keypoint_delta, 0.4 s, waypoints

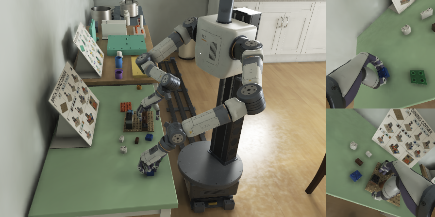R -51 839 1234, 0 100 -3, -100 0 -5, 68, tips 15 6 125, 24 89 126, 6 89 126, -10 40 66, -22 39 60. L -35 896 922, 0 100 0, 98 0 17, 26, tips 15 -26 124, 24 -66 125, 7 -67 125, -10 -43 56, -22 -42 50. Base. Camera 918, 1 53 85, 100 -3 0

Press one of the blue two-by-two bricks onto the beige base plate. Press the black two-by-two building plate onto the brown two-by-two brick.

R519530497505501508496501507t500499500i500501500m500500500r500500500l500500499 L500500500485501497515501502t502476492i499511496m499511495r500501500l500500500 B500500500
